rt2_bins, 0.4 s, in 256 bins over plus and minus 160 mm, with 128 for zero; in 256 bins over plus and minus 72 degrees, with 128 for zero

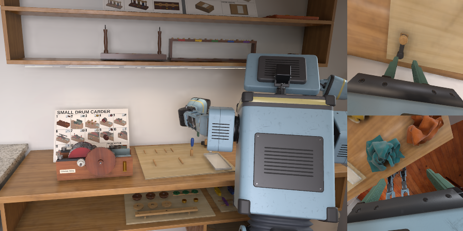R 381 -205 280, 0 0 -100, 0 -100 0, 110. L 663 339 84, 7 3 -100, -36 93 0, 37. Base. Camera -1175 292 654, 96 12 -24, 13 -99 2

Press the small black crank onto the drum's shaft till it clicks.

0 128 128 128 128 128 128 0 139 120 107 129 130 128 170 128 128 128
